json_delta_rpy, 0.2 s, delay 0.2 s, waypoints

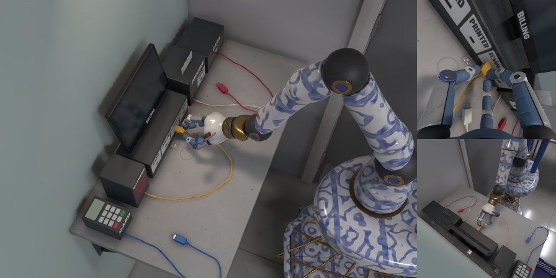R 604 -160 65, 79 -27 -54, -3 -91 41, 19, tips 0 -22 147, 7 5 142, -18 12 147. Camera 493 611 1300, 3 -51 -86, -100 -6 0

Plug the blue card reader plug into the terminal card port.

{"arm": {"position": {"x": -33.3, "y": 93.5, "z": 31.9}, "rotation": {"roll": -0.5, "pitch": 0.0, "yaw": 0.5}, "grip": 0.25, "thumb": {"thumb_x": 0.0, "thumb_y": -3.5, "thumb_z": 0.0}, "index": {"index_x": 14.9, "index_y": 8.0, "index_z": 5.1}, "middle": {"middle_x": -5.5, "middle_y": 1.9, "middle_z": -1.0}}}
